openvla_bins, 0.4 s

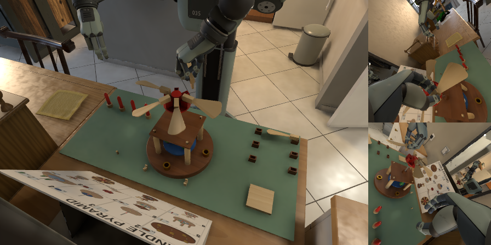R -240 -211 651, 2 66 75, 24 72 -65, 31, tips 13 18 105, 20 61 105, 5 61 105, -9 34 56. L 16 -127 579, 4 63 78, 97 -20 11, 7, tips 13 -28 104, 20 -48 105, 6 -48 106, -8 -36 47. Base. Camera 646, -2 -66 -75

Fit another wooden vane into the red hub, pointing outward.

127 128 128 128 128 128 98 128 128 128 128 128 128 128 128 128 128 128 128 97 129 126 131 142 144 0 128 128 128 128 128 128 128 128 128 128 128 128 128 128 128
